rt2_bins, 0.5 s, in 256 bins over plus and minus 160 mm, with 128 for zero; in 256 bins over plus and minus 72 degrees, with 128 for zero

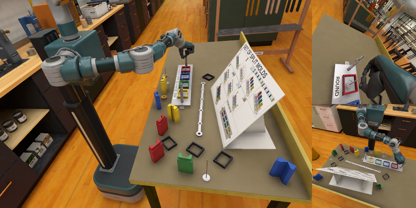R 507 398 959, 6 9 -99, 49 86 11, 0, tips 18 37 105, 19 52 108, 7 44 69, -10 41 62, -21 40 56. Base. Camera 640 -692 1481, -27 73 -62, 96 23 -14

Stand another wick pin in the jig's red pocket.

0 130 131 127 128 128 128 255 128 128 128 128 128 128 128 128 128 128 128 128 128 128 128 128 128 128
